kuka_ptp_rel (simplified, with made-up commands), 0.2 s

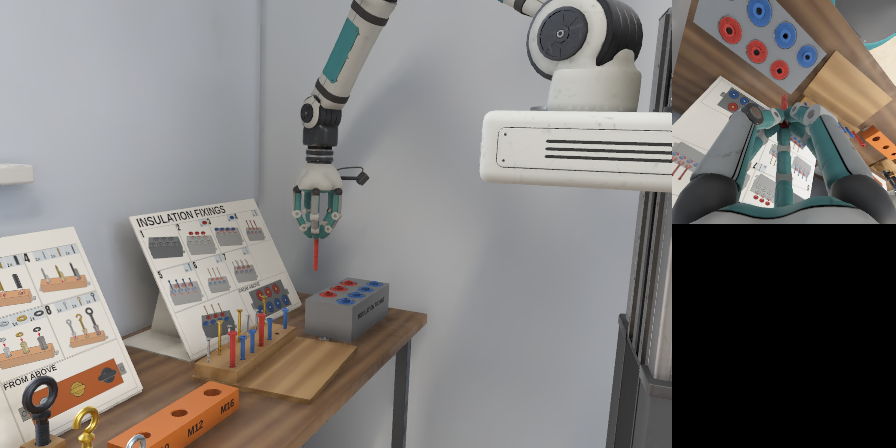R joints 29 47 97 1 36 -98, 550 -266 225, 0 1 -100, 36 93 1, 11, tips 0 -12 146, 12 -4 146, 8 12 146, -8 11 146, -12 -4 146. Torso joints 864. Base. Camera 99 858 432, 34 -93 -15, -94 -35 3

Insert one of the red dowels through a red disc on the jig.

PTP_REL {A1 4.27, A2 1.66, A3 -3.31, A4 -0.31, A5 1.54, A6 -3.11}
GRIP(0.0)
